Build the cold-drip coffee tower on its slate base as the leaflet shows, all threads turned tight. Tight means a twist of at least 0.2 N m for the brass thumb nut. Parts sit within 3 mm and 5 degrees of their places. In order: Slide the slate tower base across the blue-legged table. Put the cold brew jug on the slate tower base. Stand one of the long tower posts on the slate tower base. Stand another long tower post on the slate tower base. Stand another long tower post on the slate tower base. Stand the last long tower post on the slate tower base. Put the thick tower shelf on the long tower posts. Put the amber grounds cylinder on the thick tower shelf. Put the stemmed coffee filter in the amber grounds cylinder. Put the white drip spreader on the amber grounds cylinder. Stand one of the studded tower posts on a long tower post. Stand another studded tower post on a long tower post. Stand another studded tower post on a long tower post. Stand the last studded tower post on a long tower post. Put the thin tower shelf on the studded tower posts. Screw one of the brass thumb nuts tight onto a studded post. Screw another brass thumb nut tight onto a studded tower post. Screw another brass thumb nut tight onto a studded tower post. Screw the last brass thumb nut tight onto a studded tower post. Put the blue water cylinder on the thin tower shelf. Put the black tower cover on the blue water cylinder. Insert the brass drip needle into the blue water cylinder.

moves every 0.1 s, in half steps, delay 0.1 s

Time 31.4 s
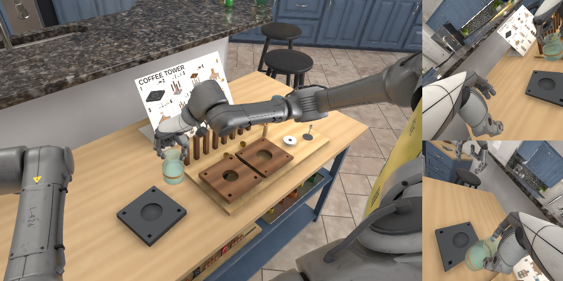C541 R468656408501600500400501509025t514521634i517576635m507549568r489547560e573625439 L411643361500600500528500404060t512487634i526411635m507411635r489456571e462596261

R442516446500472502500t502522495
R449538452500482502500t502522495
R455564459t502522495
R471576473t502522495
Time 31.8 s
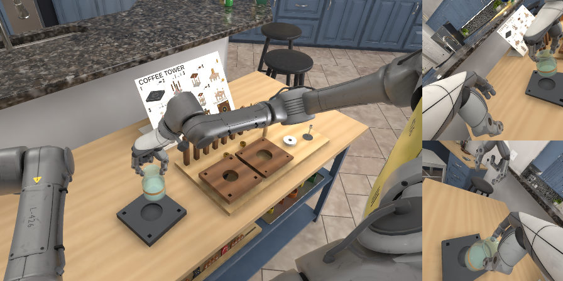C541 R456664397501600501400501495025t514521634i517576635m507549568r489547560e563625431 L412644361500600500528500404060t512487634i526411635m507411635r489456571e463596261

R488576490t502522495
R502560498t502522495
R506542502t502522495
R506520502t502522495
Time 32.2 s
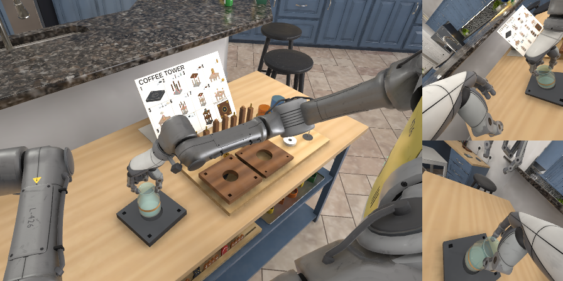C541 R454677395501600501400501495025t514521634i517576635m507549568r489547560e563629426 L412644361500600500528500404060t512487634i526411635m507411635r489456571e462596261

R504506502t502522495
Rt502522495
Rt502522495
Rt502522495
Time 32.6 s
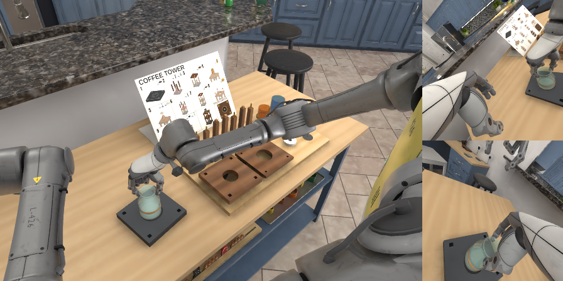C541 R454678395500600500400500495025t514521634i517576635m507549568r489547560e563630425 L412644361500600500528500404060t512487634i526411635m507411635r489456571e462596261

Rt502522495
R504498504t502522495
R506498504t502522495
Rt502522495
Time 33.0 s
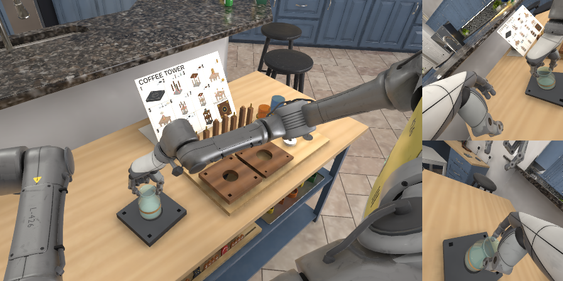C541 R455678396500600500400500495025t514521634i517576635m507549568r489547560e564630426 L412644361500600500528500404060t512487634i526411635m507411635r489456571e462596261

R504498502t502522495
Rt502522495
Rt502522495
Rt502522495i502479495
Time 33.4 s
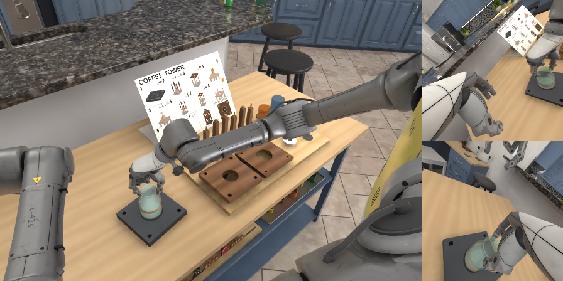C541 R455678396500600500400500496025t514521634i517576635m507549568r489547560e564630426 L412644361500600500528500404060t512487634i526411635m507411635r489456571e462596261

Rt502522495
Rt502522495
Rt502521495
Rt502521495
Rt502521495
Rt502521495
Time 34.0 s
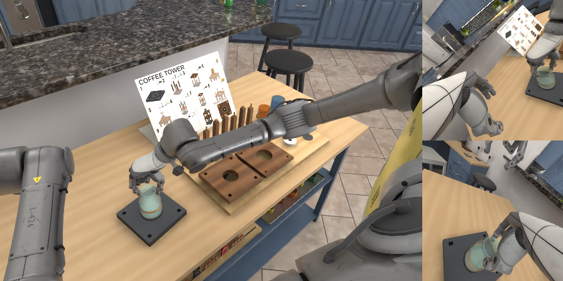C541 R455678396500600500400500496025t514521634i517577636m507549568r489547560e564630426 L412644361500600500528500404060t512487634i526411635m507411635r489456571e462596261

R504500500t502521496
R504504500498500502500t502521496
R502506500t502521496i503478494
R502508502t502521495
R502508500t501522495
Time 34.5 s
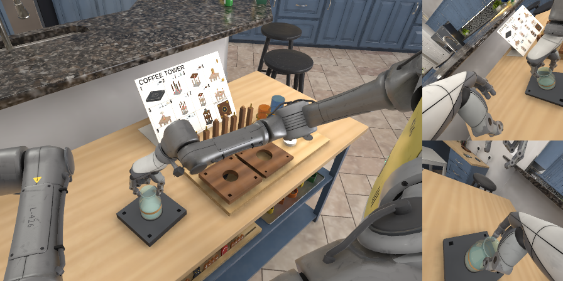C541 R455680396500600499400500496025t514521634i517576636m507549568r489547560e564631425 L412644361500600500528500404060t512487634i526411635m507411635r489456571e462596261

R504510500500500502500t501522495
R504508500t501521495
R504508502t501521495
R502508500t501521495
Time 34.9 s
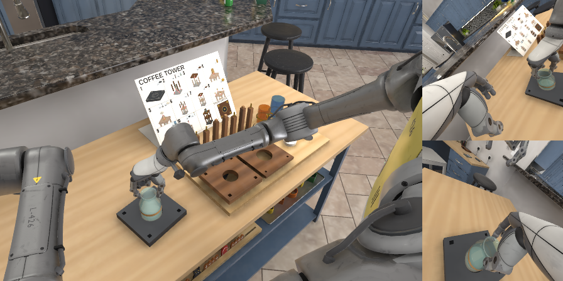C541 R455682396499600500400499496025t514521634i517576636m507549568r489547560e565632425 L412644361500600500528500404060t512487634i526411635m507411635r489456571e462596261

R502508500t501521495
Rt501521496
R504504500t502522495i502479494
R504498500t502521495
Rt501521495
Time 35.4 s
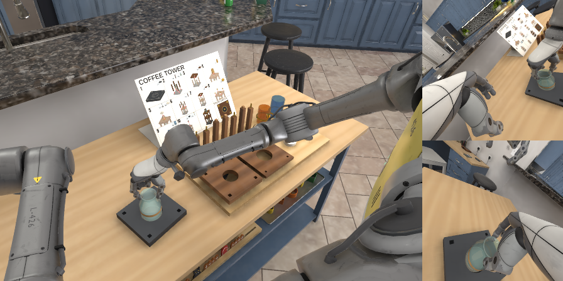C541 R455683396499600500400499495025t514521634i517576635m507549568r489547560e565632424 L412643361500600500528500404060t512487634i526411635m507411635r489456571e462596261

Rt501521495
Rt501522495
Rt501522495
Rt501521496
Rt501511499i501489498
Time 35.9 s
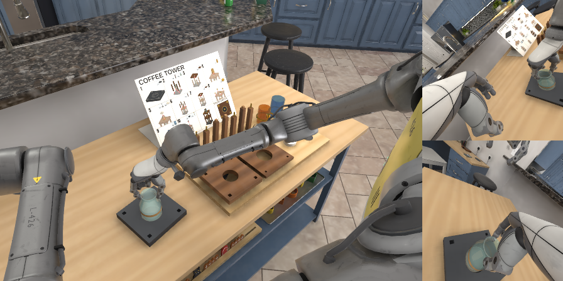C541 R455683396499600499400499495026t514520634i517576636m507549568r489547560e565632425 L412644361500600500528500404060t512487634i526411635m507411635r489456571e462596261

Rt500500499i500499500
R504496500t500499500i500501500
hold
Ri500501500
R502496500t500499500
R502484500t499496500i500505500m500500501
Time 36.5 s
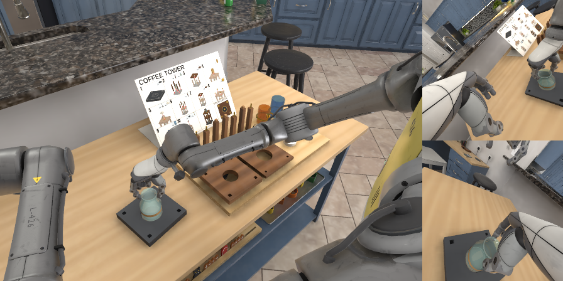C541 R455682396499600499400499496029t513518634i516579636m507549568r489547560e565632425 L412644361500600500528500404060t512487634i526411635m507411635r489456571e462596261

R502464500t499494500i500508500m500499506r500498505
R504442506t499497500i500506500m500498508
R508426512m500499508r500499506
R513424522t501506501i500494500m500500507r500498507
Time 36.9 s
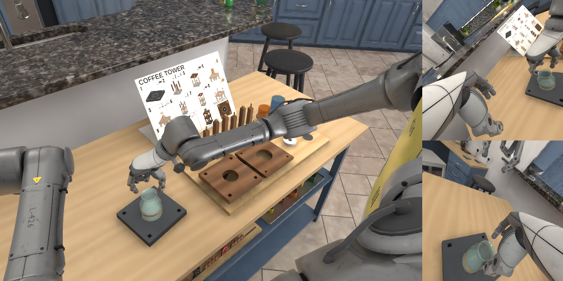C541 R455672397499600500400498496036t513514634i516586636m507547576r489545565e565629428 L412644361500600500528500404060t512487634i526411635m507411635r489456571e462596261

R517434533500504498500t502509501i500490500
R519448541500514498500t502512500i500494500
R521462543500526500500i500495500
R524472549500534500500t501503500i500497500
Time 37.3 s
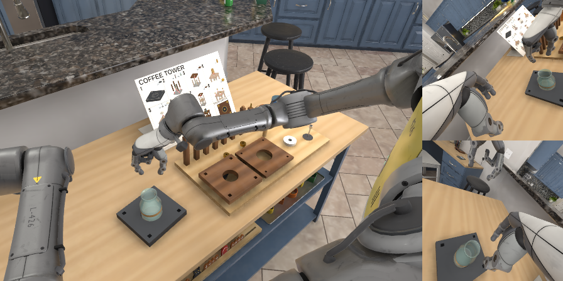C541 R458661405499600500400499506021t514525634i517578636m507547580r489543571e567626433 L412644361500600500528500404060t512487634i526411635m507411635r489456571e462596261

R530474561500536498500t500499500
R534476573500536498500t501507499i501490498m500500498r500500499e521496523
R536476577500536498500t500501500i500498500m499500500r500500501
R537476579500536498500i499502500m500500501r500500501
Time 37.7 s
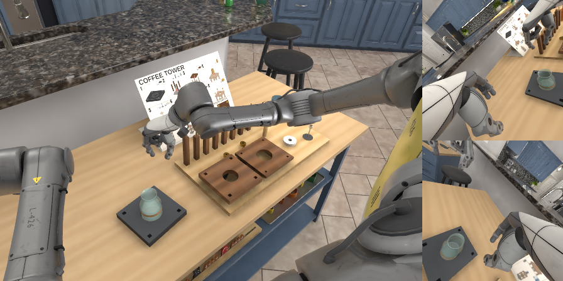C541 R465656419499600499405500531013t515529634i517570635m507547579r489543571e572627437 L412644361500600500528500404060t512487634i526411635m507411635r489456571e462596261

R537474579502536500500
R538476577502536500500t500499500
R538476577500536498500
R534478573500536498500
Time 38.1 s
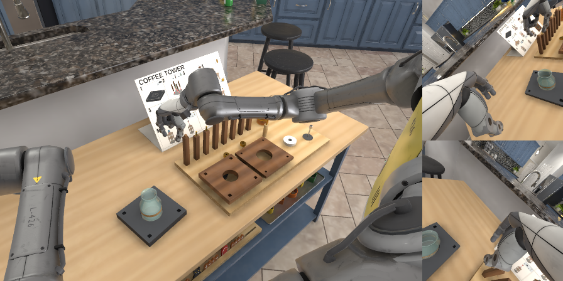C541 R472650436499600499416500555018t515527634i516575635m507547581r489543572e577627441 L412643361500600500528500404060t512487634i526411635m507411635r489456571e463596261

R528484563502536498500
R526498555502532498500e502496506
R524512553502528498500e508498506
R523532545500518498500
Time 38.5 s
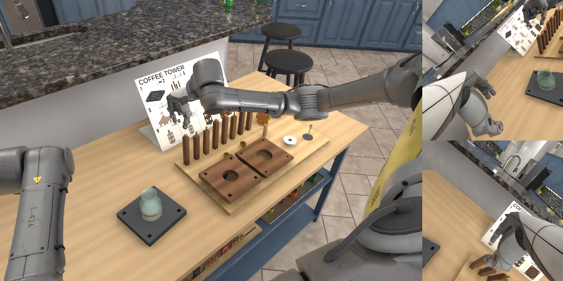C541 R478651449500600500433500574018t515527634i516575635m507547581r489543572e579627443 L412643361500600500528500404060t512487634i526411635m507411635r489456571e462596261

R517550533500508500500
R511554518
R508544506
R504526500
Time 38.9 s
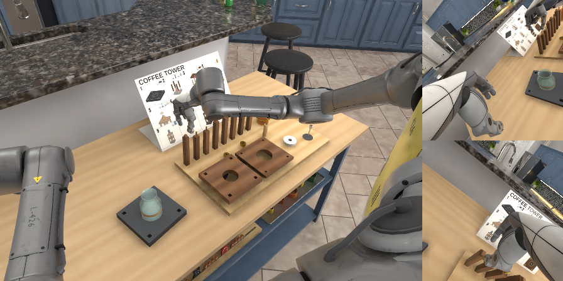C541 R480660453500600499434501575018t515527634i516575635m507547581r489543572e583630442 L412643362500600500528500404060t512487634i526411635m507411635r489456571e463596261

R502510500
hold
hold
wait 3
R504516500
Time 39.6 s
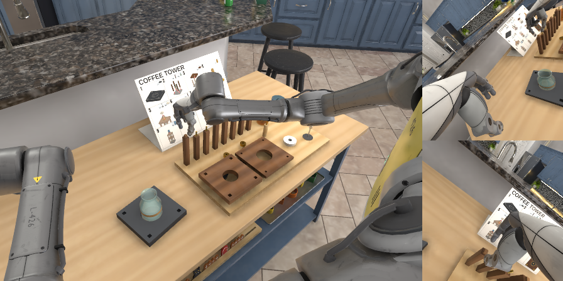C541 R479662453500600500434500575018t515527634i516575635m507547581r489543572e583630441 L412644361500600500528500404060t512487634i526411635m507411635r489456571e463596261

R504536500
R504546500
R504544502t500502500i500498500
R504540502t501505500i500495500e502506494
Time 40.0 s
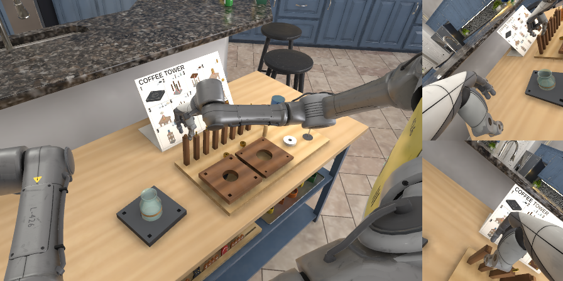C541 R480669453500600500434500575018t515527634i516575635m507547581r489543572e585633439 L412643361500600500528500404060t512487634i526411635m507411635r489456571e463596261

R504532500i500495500e502504496
R504516500t501504500i500495500
Rt500504500i500495500
Ri501495500
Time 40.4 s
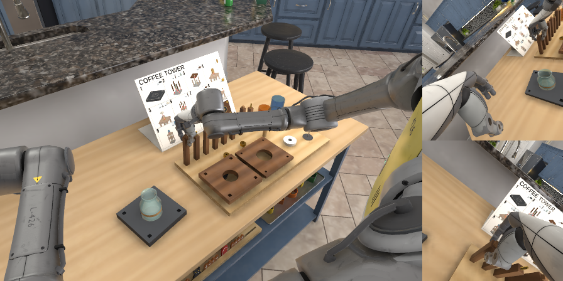C541 R480675453500600500434500575008t516533634i516568636m507547581r489543572e586634438 L412644361500600500528500404060t512487634i526411635m507411635r489456571e463596261

Rt501504500i501494500
Rt500501500i500494500
Rt501507498i501493498m500500499r500500499
Rt501515495i502486494m500500496r500500497
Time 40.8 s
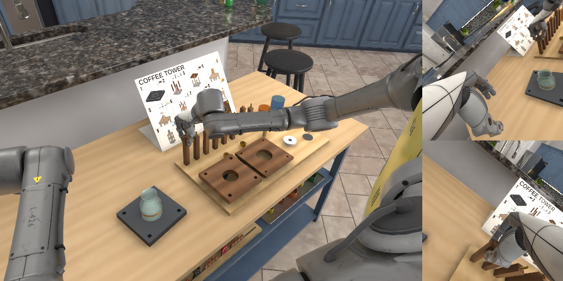C541 R480675453500600500434500575006t516533635i517564636m507547581r489543572e586634439 L412644361500600500528500404060t512487634i526411635m507411635r489456571e463596261

Rt502523492i503481491
R502494500t502521493m500500496r500500497
R502474500t502521493i504480492m500500497r500500497
R502448500t502521493m500500497r500500497
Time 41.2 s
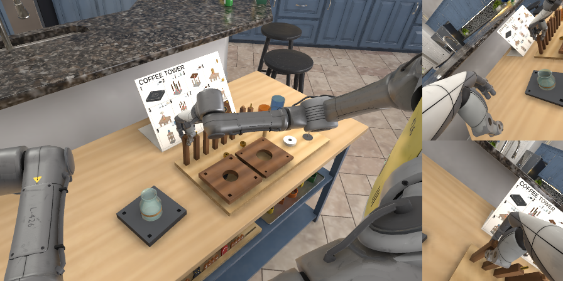C541 R480674453500600500434500575004t516535634i517564635m507547576r489543568e586634439 L412644361500600500528500404060t512487634i526411635m507411635r489456571e463596261

R502424498t502521493m500500497r500500497
R502410496t502521492m500500497r500501497
R497408482t502521493m500500497r500501497e470470515
R491416462t502521493m500500497r500501497e460472505
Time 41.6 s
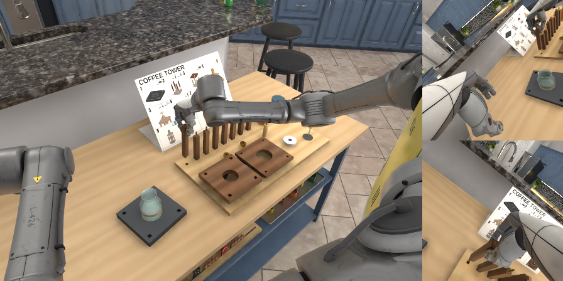C541 R479656452499600500434500575003t516536634i519564635m507547572r489544564e582629442 L412644361500600500528500404060t512487634i526411635m507411635r489456571e463596261

R482438433500496498500t502520493m500500497e452482488
R477458409500494498500t502521493m500501497r500501498e447492472
R471476395500494500500t503521493
R469486391500494500500
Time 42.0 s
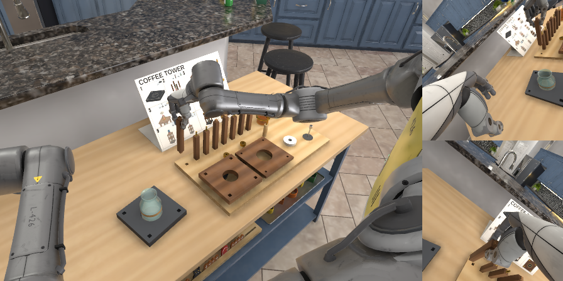C541 R475647437500600500432500574004t516536634i519564635m507548568r489545561e573628437 L412644361500600500528500404060t512487634i526411635m507411635r489456571e463596261

R472492389500492500500t503521493r500501499
R472492389500492500500
R472492389498494500500e444490450
R470492389498494500500e441470470
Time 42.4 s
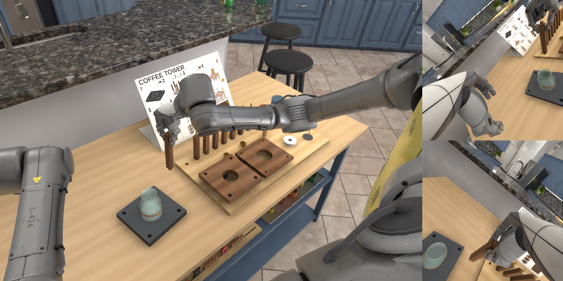C541 R468645414500600500429500570004t516536634i519564635m507548568r489546560e562628426 L412644361500600500528500404060t512487634i526411635m507411635r489456571e462596261

R472492389500494500500e438450486
R471494391500494500500e434438488
R471502391498492500500e436434484
R473516397498492500500e443442478
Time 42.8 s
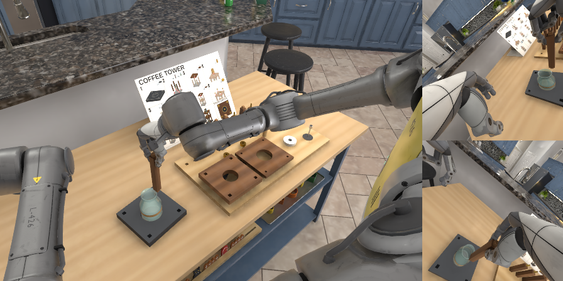C541 R460645387500600501425500566004t516536634i519564635m507548568r489546560e549617423 L412644361500600500528500404060t512487634i526411635m507411635r489456571e462596261

R481548419498494500500e463476467
R488580448e489514462
R497590474e507532470
R502582492e513532480
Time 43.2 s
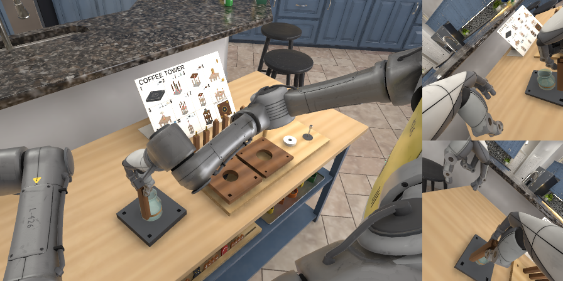C541 R457657375501600501424500565004t516536634i519564635m507548568r489546560e545616416 L412644361500600500528500404060t512487634i526411635m507411635r489456571e462596261

R504564502e512524488
R504544502e508516492
R504522500t505521492
hold
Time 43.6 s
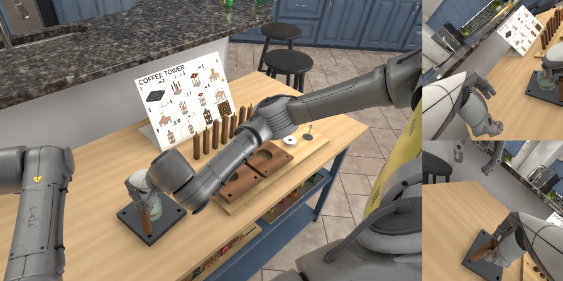C541 R457669374500600500424500565004t516536634i519564635m507548568r489546560e547620414 L412644362500600500528500404060t512487634i526411635m507411635r489456571e462596261

Rt505521492
R504498502t505521492i501480492
Rt506521493
Rt506521493
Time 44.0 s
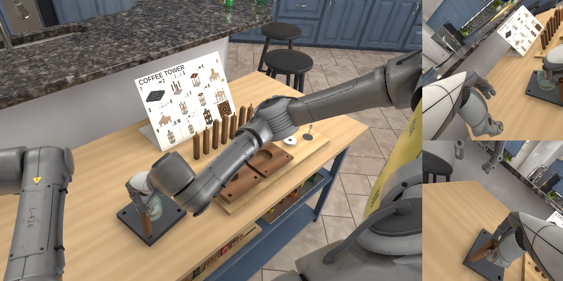C541 R457670375500600500424500565004t516536634i517564635m507548568r489546560e547620414 L412644361500600500528500404060t512487634i526411635m507411635r489456571e462596261

R502498500t506521493
Rt506521493
Rt506521493
Rt506521493
Rt506521493
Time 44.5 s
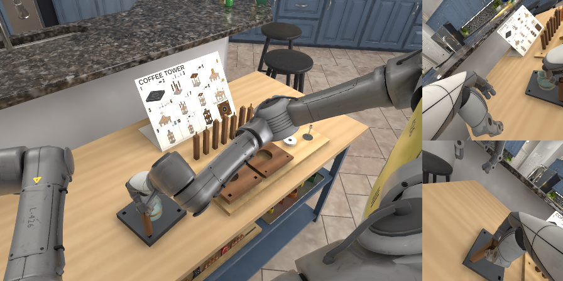C541 R457670374500600500424500565004t516536634i517564635m507548568r489546560e547620414 L412644361500600500528500404060t512487634i526411635m507411635r489456571e462596261

Rt506521493
R504502502500504500500t506521493
R504508502500508502500t506521493
R504508502t506521493
R504508502500504500500t506521492
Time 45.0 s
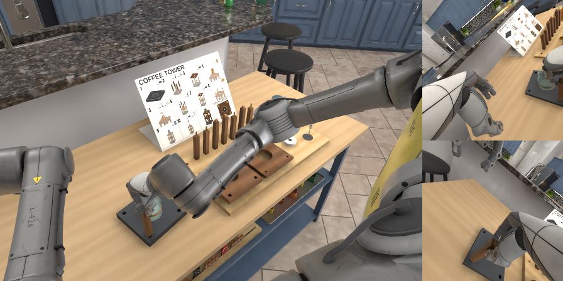C541 R457671375499600500426500567004t516536634i517564635m507548568r489546560e547621413 L412644361500600500528500404060t512487634i526411635m507411635r489456571e462596261

R504506502t506521492
R502506500t506521493
R502508500t506520493
R504508500t506520493
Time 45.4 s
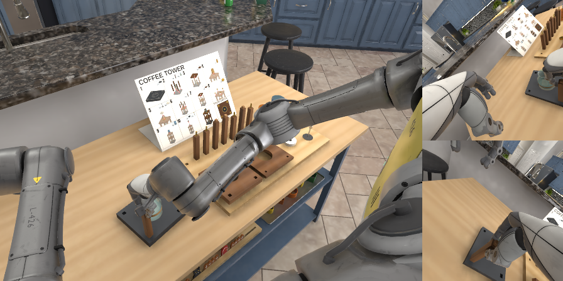C541 R457673375500600500427500568004t516536634i517564635m507548568r489546560e547622412 L412644361500600500528500404060t512487634i526411635m507411635r489456571e462596261

R504506500t506521493
R502506502t506521493
R502506502t506521493
R504498500t505521493
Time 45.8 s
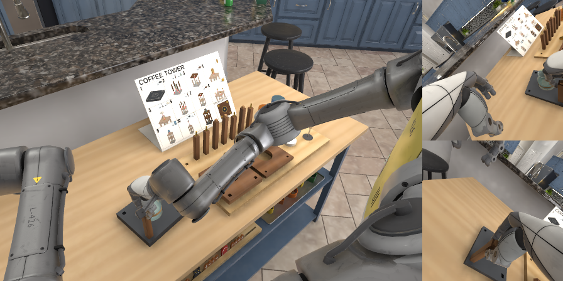C541 R457674375500600500427500568004t516536634i517564635m507548568r489546560e548622412 L412643361500600500528500404060t512487634i526411635m507411635r489456571e462596261

Rt505521493
Rt505521492
Rt505521492
Rt505521493
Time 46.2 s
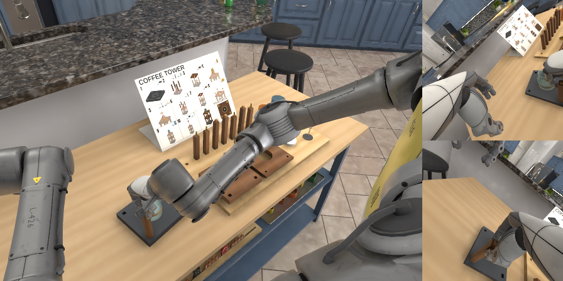C541 R457674375500600500427500568004t516536634i517564635m507548568r489546560e548622412 L412643361500600500528500404060t512487634i526411635m507411635r489456571e462596261

Rt505521493
Rt505518494i503483494
Rt502508498i501493498
R502496502t500500499i500501500
Rt500499500
R504496500
Rt500499500i500500499
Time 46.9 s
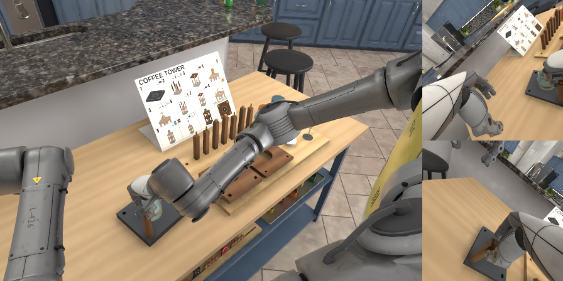C541 R457674375500600500427500568007t516534634i517566636m507548568r489546560e548622412 L412644361500600500528500404060t512487634i526411635m507411635r489456571e462596261

R504494500t500498500i500502500
R502476502t499495500i499506500m500500502r500499502
R502454502t499494500i499507500m500499505r500499506
R508432510t499496500m500499504r500499507
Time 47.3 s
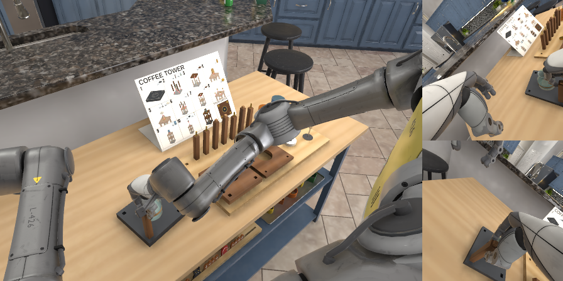C541 R457671375500600500427500568012t515530634i516570635m507548569r489546561e547621413 L412644361500600500528500404060t512487634i526411635m507411635r489456571e462596261

R513418522t500499500i500501500m500499507r500499506e493472532
R525426545500502500500t500499500i500501500m500500505r500499505e504474548
R536442567m499501504r500499504
R545462587500502500500m499500502
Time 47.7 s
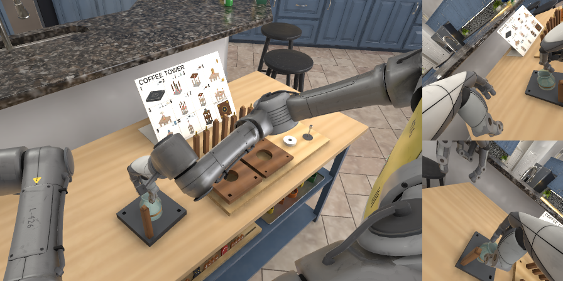C541 R460656382499600500427500568016t515528634i516574635m507547576r489544569e549617423 L412644361500600500528500404060t512487634i526411635m507411635r489456571e462596261

R551480600500504498500m500500502
R553488604500504498500m500500502e558494574
R553490604m500500502e562490574
R553490604500504498500m500500502e566490570
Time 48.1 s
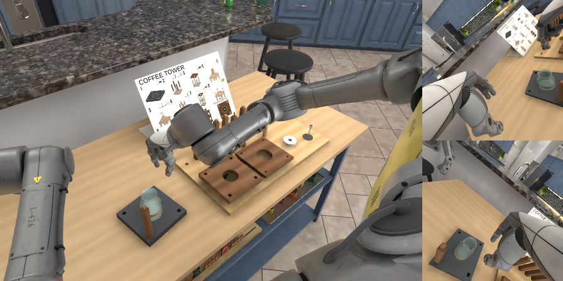C541 R472651405499600500428500570017t515527634i516575635m507547579r489544571e562617439 L412643361500600500528500404060t512487634i526411635m507411635r489456571e462596261

R553490604e568488564
R553490604500504500500e570486560
R555490604e572484556
R555490604500504498500e574480554
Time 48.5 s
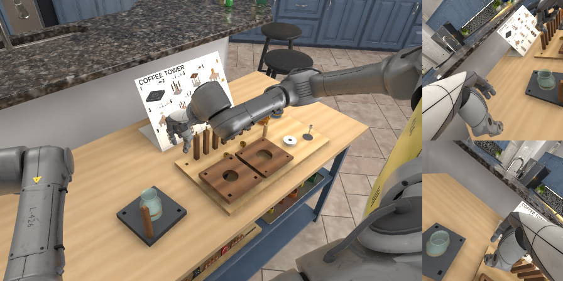C541 R481650424499600499430500572017t515527634i516575635m507547580r489544571e578614452 L412644361500600500528500404060t512487634i526411635m507411635r489456571e463596261

R553488606e572476548
R553490604502504500500e573476544
R553490604e573474540
R553490602500504500500e571472536
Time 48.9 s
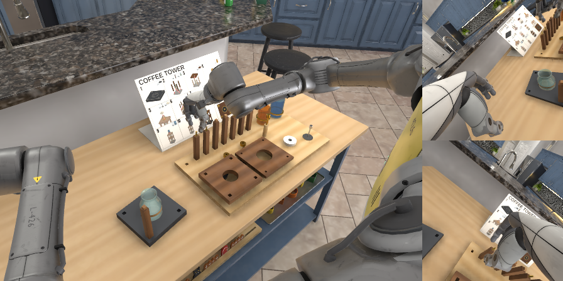C541 R493648449500600500432500573017t515527634i516575635m507547580r489544571e594609462 L412644361500600500528500404060t512487634i526411635m507411635r489456571e463596261

R553490604e569470530
R553502600500504500500e567474524
R549516596
R538542573500502500500
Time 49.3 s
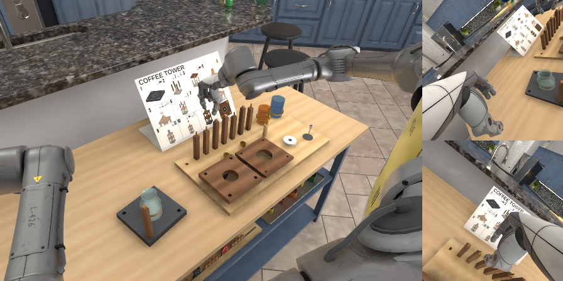C541 R503648467500600500434500575017t515527634i516575635m507547580r489544571e609604467 L412643362500600500528500404060t512487634i526411635m507411635r489456571e462596261

R525560545
R511560518
R504548504
R502526500
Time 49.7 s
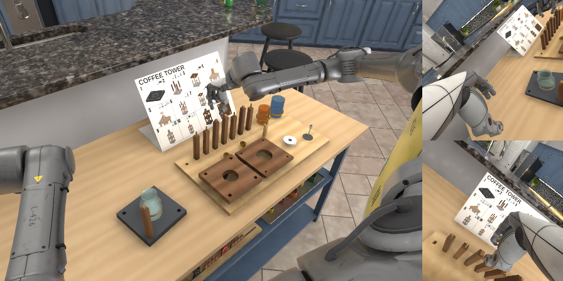C541 R507659476500600499434501575017t515527634i516575635m507547580r489544571e613608466 L412643362500600500528500404060t512487634i526411635m507411635r489456571e462596261

hold
hold
hold
hold
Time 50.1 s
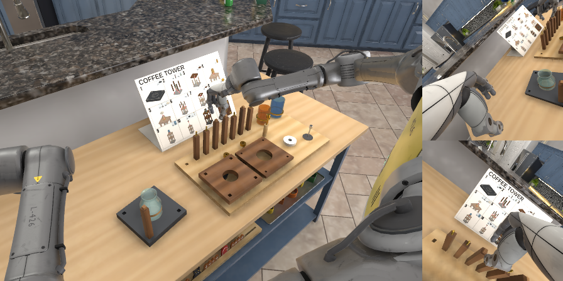C541 R507662477500600500434500575017t515527634i516575635m507547580r489544571e614608465 L412643362500600500528500404060t512487634i526411635m507411635r489456571e462596261

hold
R500498498
R498498496
hold
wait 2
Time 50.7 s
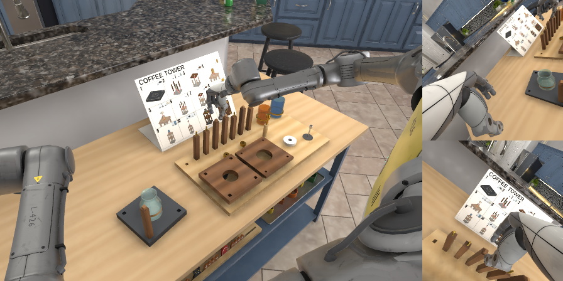C541 R506662476500600500434500575017t515527634i516575635m507547580r489544571e613609465 L412643362500600500528500404060t512487634i526411635m507411635r489456571e462596261

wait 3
R502516498
R504534500
R504544500
R506546500t500501500i500499500e494518490
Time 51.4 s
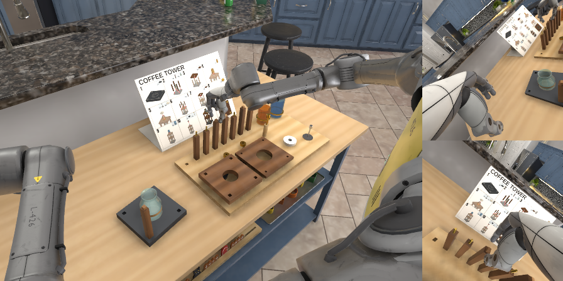C541 R506668476500600500434500575017t515527634i516575635m507547580r489544571e613612464 L412643362500600500528500404060t512487634i526411635m507411635r489456571e462596261

R504540500t501505500i500496500
R504530500
R502516498t501504500i500496500
Rt500503500i500495500
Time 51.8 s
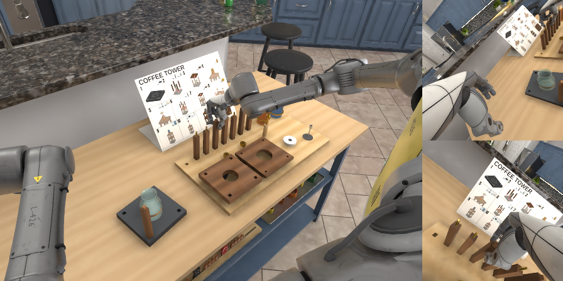C541 R507675476500600500434500575011t515532634i516571635m507547580r489544571e613614462 L412643362500600500528500404060t512487634i526411635m507411635r489456571e462596261

Rt500503500
Rt500503500i500495500
Rt501504500i501495500
Rt500501500i500497500
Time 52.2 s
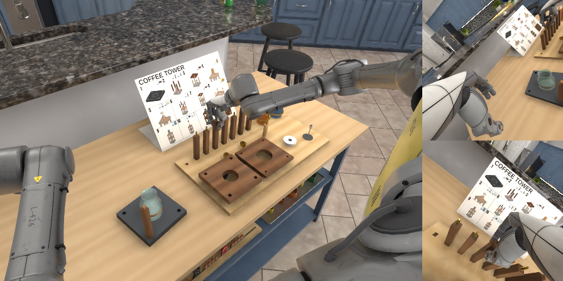C541 R507675476500600500434500575006t516535634i517566636m507547580r489544571e613614462 L412643362500600500528500404060t512487634i526411635m507411635r489456571e462596261

Rt500507498i501493498m500500499r500500499
Rt501515495i502486495m500500497r500500497
R502496500t502521492i504480492m500500496
R502476500t502520493r500500497
R502450498t502521493i503480492m500500497r500500497
